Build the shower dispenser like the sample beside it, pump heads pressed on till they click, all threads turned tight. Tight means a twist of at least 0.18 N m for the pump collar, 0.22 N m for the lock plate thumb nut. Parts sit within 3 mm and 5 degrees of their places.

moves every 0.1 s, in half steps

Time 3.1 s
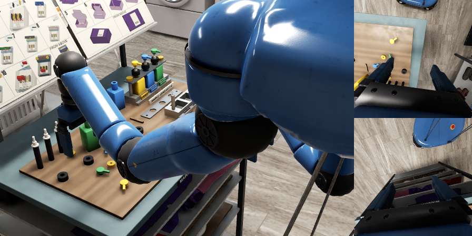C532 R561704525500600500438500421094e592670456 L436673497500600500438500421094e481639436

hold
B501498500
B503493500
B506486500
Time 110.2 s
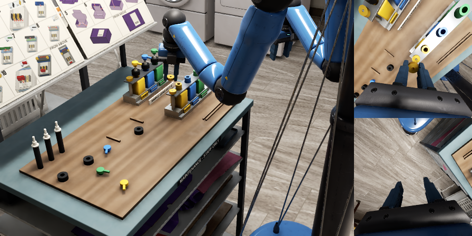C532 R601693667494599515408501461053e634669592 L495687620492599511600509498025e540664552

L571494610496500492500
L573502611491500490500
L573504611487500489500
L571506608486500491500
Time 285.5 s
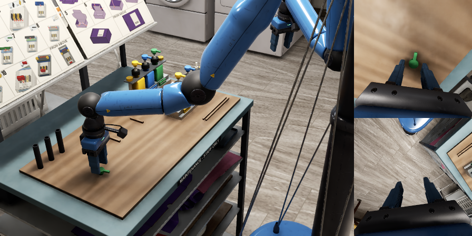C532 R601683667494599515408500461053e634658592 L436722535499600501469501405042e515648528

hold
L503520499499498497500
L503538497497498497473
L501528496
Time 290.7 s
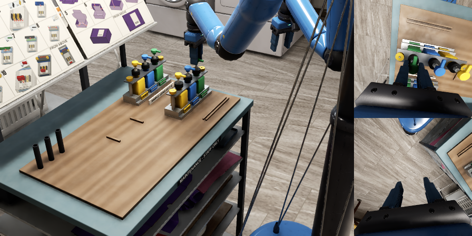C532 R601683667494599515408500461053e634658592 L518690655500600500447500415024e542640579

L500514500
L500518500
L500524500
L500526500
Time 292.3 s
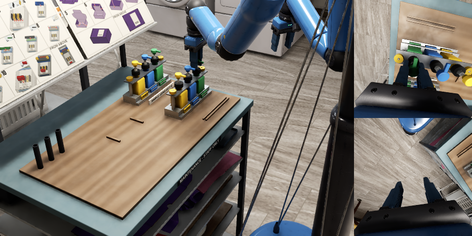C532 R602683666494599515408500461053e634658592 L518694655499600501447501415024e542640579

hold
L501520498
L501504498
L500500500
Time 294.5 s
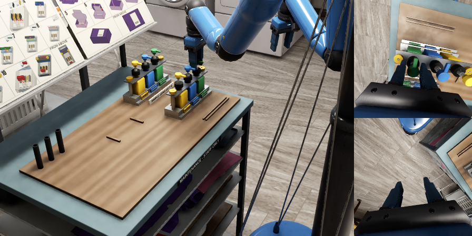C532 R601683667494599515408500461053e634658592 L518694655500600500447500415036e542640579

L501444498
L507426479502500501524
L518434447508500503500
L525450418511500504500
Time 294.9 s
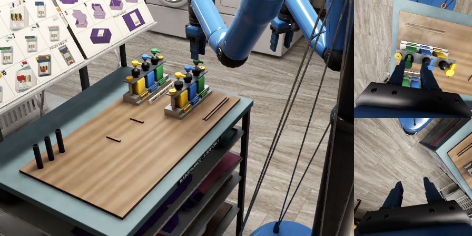C532 R601683668494599515408500461053e634658592 L520680647499600504447503415047e544644574

L532470399517500506500
L535488389521500507500
L538502382517500506500
L536512386509500503500
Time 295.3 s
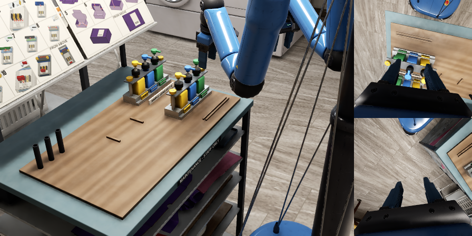C532 R601683667494599515408500461053e634658592 L528677623494598518446512416060e552656549

L527528418498500499500
L515538454491500497500
L506528483491500497500
L501512496
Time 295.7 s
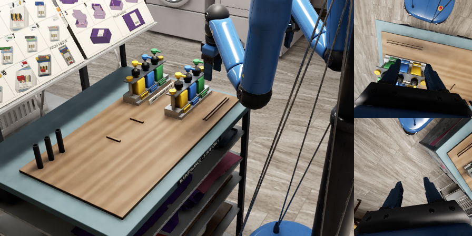C532 R601683667494599515408500461053e634658592 L531683614496599514447509416060e555659537

hold
hold
hold
hold
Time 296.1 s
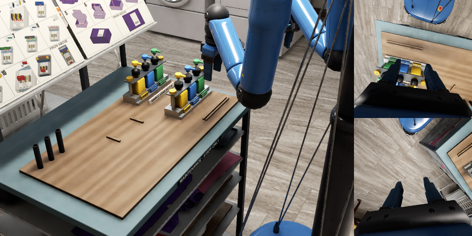C532 R601683667494599515408500461053e634658592 L531683614496599513447509416060e555659538

L501498498
hold
hold
hold
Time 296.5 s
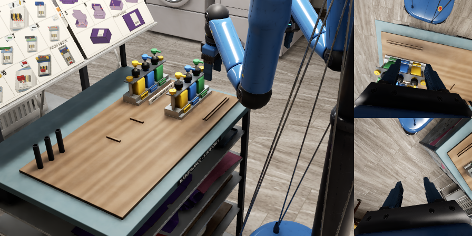C532 R601683667494599515408500461053e634658592 L531683614496599513447509416060e555659537

hold
hold
hold
hold
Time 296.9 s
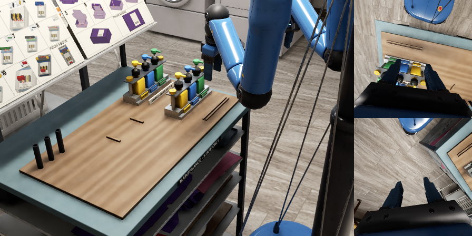C532 R601683667494599515408500461053e634658592 L531683614496599513447509416060e555659537

hold
hold
hold
hold
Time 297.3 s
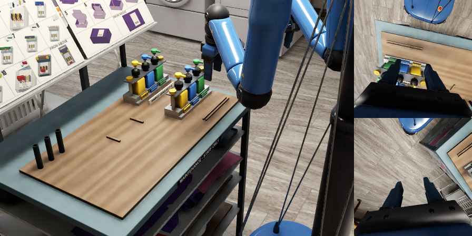C532 R601683667494599515408500461053e634658592 L531683614496599513447509416060e555659537

done
